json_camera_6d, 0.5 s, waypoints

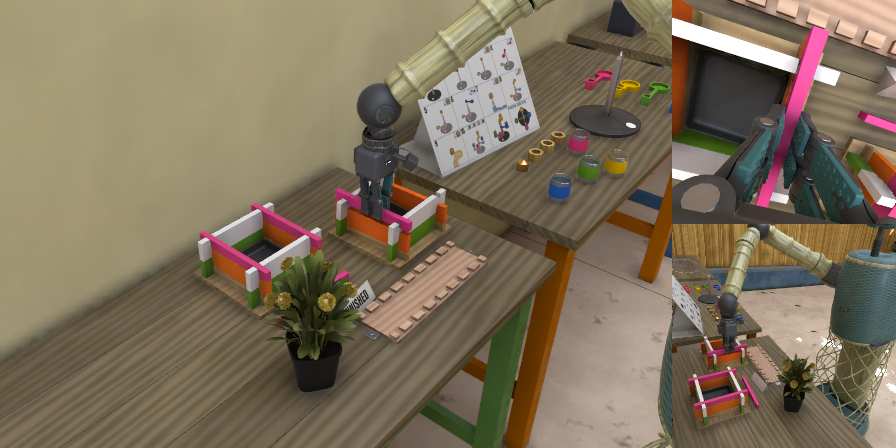R 83 -36 1465, 0 82 57, -65 43 -63, 11. Base. Camera 911, 0 -82 -57
{"arm": {"position": [0.083, -0.036, 1.465], "rotation": [0.764, 0.367, -0.530, -0.645, 0.432, -0.630], "gripper": 0.011}, "base": [0.000, 0.000, 0.000]}

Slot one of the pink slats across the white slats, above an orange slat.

{"arm": {"position": [0.083, -0.022, 1.475], "rotation": [0.764, 0.366, -0.531, -0.645, 0.432, -0.630], "gripper": 0.001}, "base": [0.000, 0.000, 0.000]}
